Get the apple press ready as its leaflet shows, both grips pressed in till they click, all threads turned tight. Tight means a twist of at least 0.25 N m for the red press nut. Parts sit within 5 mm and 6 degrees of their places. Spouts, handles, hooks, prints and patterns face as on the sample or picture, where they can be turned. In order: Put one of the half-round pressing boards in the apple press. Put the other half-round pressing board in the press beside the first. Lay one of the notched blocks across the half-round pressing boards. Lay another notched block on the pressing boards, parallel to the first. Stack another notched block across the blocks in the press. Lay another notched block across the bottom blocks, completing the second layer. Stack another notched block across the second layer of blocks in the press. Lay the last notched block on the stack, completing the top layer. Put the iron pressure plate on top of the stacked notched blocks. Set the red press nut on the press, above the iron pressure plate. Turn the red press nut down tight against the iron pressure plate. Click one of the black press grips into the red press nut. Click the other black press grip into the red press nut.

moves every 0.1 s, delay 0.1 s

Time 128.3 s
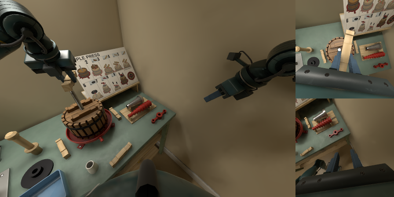C539 R563565328475587543587500550034e631535255 L421551339480590540592503538023e378535276 E500540

L532543489500483498500e512492515
L518548499500484498500e510506514
L503548509500485498500e508514511
L488540519500488499500
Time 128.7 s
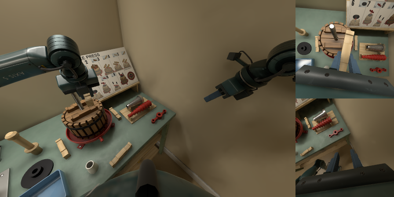C539 R563565328475587543587500550034e631535255 L434568335473590535581502559023e383533282 E500540

L479529524501492499500
L477517522501495499500
L478509519501497500500
L482504515
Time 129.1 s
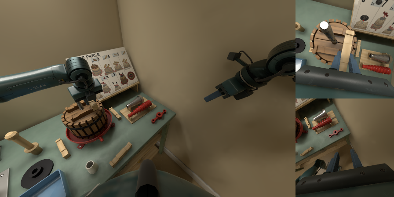C539 R563565328475587543587500550034e631535255 L427582343470590531572500569023e383538283 E500540

L486502512500499500500
L492501507
hold
hold
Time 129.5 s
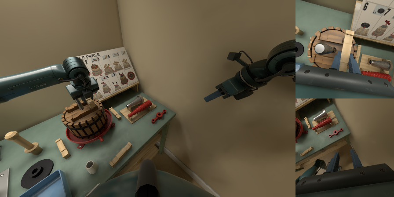C539 R563565328475587543587500550034e631535255 L421583348469590530571500571023e382539282 E500540

hold
hold
L500501499501500501500
L499503498502499501500
L499504498
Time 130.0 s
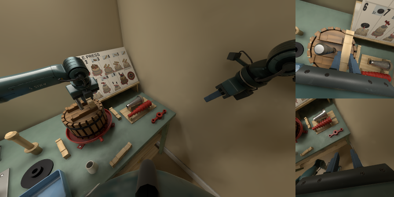C539 R563565328475587543587500550034e631535255 L421583348469590531571500571023e382539282 E500540

L499504499
L500507499
L500509499
L500510499
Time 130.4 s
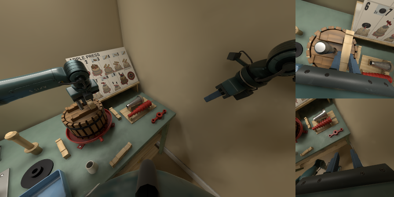C539 R563565328475587543587500550034e631535255 L421585348468589532570499571023e382540281 E500540

L500509500
L500506500501500500500
hold
hold
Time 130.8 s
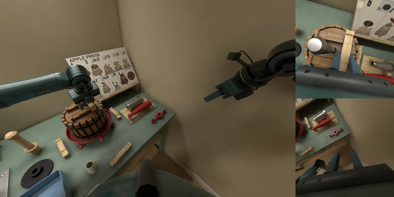C539 R563565328475587543587500550034e631535255 L421588348468589532570499571023e381541281 E500540

L500500500
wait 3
L500500500500500500510
L500500500500500500508
hold
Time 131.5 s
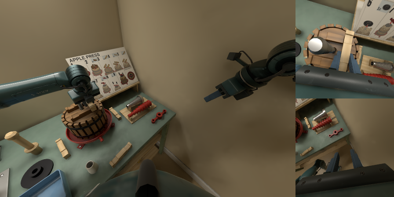C539 R563565328475587543587500550034e631535255 L421588348468589532570499571029e381541281 E500540

hold
hold
R500493500 L502495498
R500484500 L504488496
R501473500 L506483495
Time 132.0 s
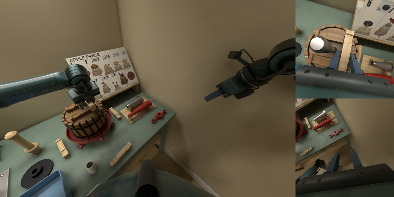C539 R563563328475587543587500550034e631535255 L421587347468589532570499571031e381541281 E500540

R501466500 L506480494
R502458500 L504481488
R503453501 L500482480500501501509
R502452500 L492481472500504501500
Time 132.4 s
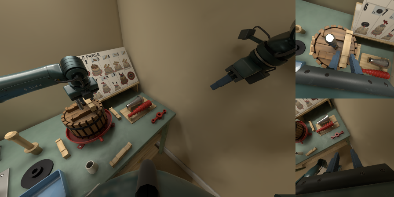C539 R564547328475587543587500549034e630531258 L423579343468589533570499571031e381538281 E500540

R502455500 L484478468500508500500
R502466500e494484507 L472477468500510500500
R501479500 L463477473500511501500
R501490500 L456479481501511501500
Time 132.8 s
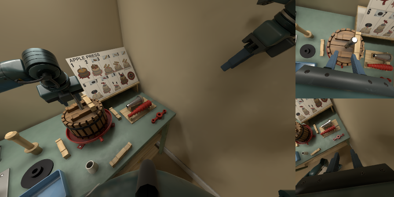C539 R565532329475587543587500550034e627525263 L417571332471589536577499564040e373536268 E500540

L451482489501511501500
L449486498501511501500
L448490505500511501500
L450498510500510501500
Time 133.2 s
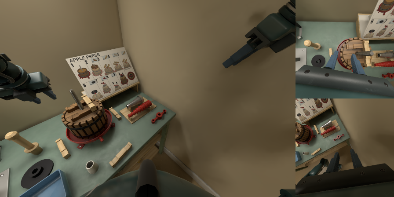C539 R565529329475587543587500549034e626524264 L397563326476588542586499551040e366537247 E500540

L455504512501509501500
L467510510501506501500
L481514507
L492511504500501500500
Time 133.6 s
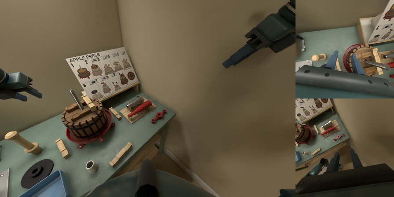C539 R565529329475587543587500549034e626524264 L377565331481588545592500539040e365539238 E500540

hold
hold
hold
B499501503
B496505515
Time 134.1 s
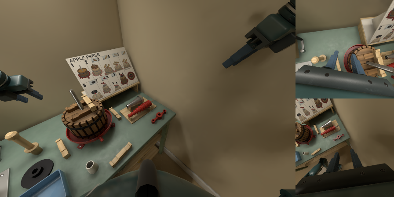C539 R565529329475587543587500549034e626524264 L376567331482588545592500538040e365539237 E500540

B492510532
B487516549
B484519559
B483520562
